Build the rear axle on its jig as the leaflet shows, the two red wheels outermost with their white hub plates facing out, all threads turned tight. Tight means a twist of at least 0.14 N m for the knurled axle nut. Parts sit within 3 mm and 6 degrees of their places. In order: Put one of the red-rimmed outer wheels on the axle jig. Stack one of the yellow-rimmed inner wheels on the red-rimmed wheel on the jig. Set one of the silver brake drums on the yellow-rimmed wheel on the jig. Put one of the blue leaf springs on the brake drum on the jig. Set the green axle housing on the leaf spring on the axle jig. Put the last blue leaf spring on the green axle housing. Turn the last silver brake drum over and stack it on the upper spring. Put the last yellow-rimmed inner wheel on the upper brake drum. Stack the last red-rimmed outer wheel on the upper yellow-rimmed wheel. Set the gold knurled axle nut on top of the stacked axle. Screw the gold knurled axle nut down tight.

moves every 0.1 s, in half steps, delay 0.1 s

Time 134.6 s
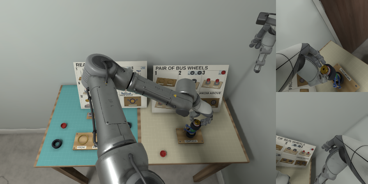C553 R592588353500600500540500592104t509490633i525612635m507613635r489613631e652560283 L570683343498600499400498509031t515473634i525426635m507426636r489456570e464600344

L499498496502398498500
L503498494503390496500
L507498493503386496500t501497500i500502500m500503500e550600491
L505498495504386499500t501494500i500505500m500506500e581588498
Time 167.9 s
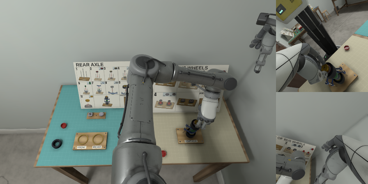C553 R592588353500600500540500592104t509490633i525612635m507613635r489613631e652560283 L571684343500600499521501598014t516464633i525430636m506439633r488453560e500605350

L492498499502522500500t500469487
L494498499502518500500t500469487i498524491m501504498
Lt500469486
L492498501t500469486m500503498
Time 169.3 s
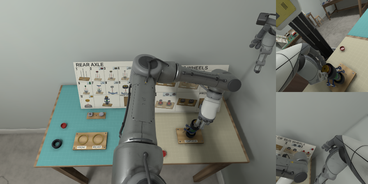C553 R592588353500600500540500592104t509490633i525612635m507613635r489613631e652560283 L571682342500600500535500594019t516467634i526427636m506436634r488453560e503605350

L493440493t498510500i500492499m501485500r501503507
L485432481t498511500i500492499m500486501r501503507
L475430468t499507500i500496499r501501507
L464434456i500499500m500497501
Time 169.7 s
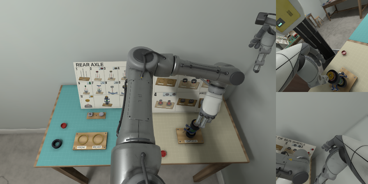C553 R592588353500600500540500592104t509490633i525612635m507613635r489613631e651561283 L568670340500600500535500594042t514477634i526419635m507421635r489456567e500597350

L462444456r500500503e466466499
L471460465e476474498
L481476477e486484498
L492490487
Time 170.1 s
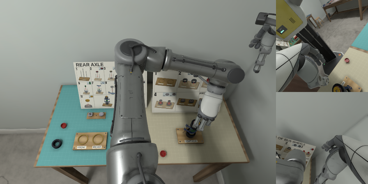C553 R591588353500600500540500592104t509490633i525612635m507613635r489613631e652560283 L561659333501600501535499594045t514480634i526419635m507419635r490456571e491589350

hold
hold
hold
hold
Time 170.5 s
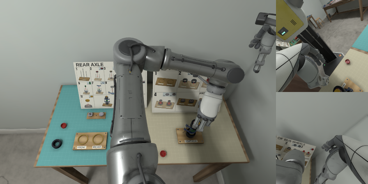C553 R592588353500600500540500592104t509490633i525612635m507613635r489613631e651561283 L561659332500600500535500594045t514480634i526419635m507419635r489456571e490589349

hold
L500498498
hold
hold
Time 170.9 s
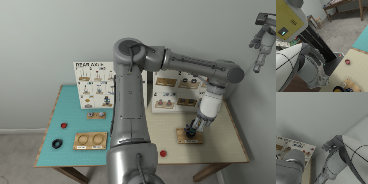C553 R591588353500600500540500592104t509490633i525612635m507613635r489613631e651561283 L561659332500600500535500594045t514480634i526419635m507419635r489456571e490589349

hold
hold
hold
hold
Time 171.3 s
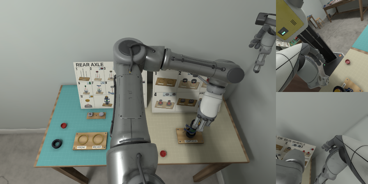C553 R591588353500600500540500592104t509490633i525612635m507613635r489613631e651561283 L561659332500600500535500594045t514480634i526419635m507419635r489456571e490589349

done
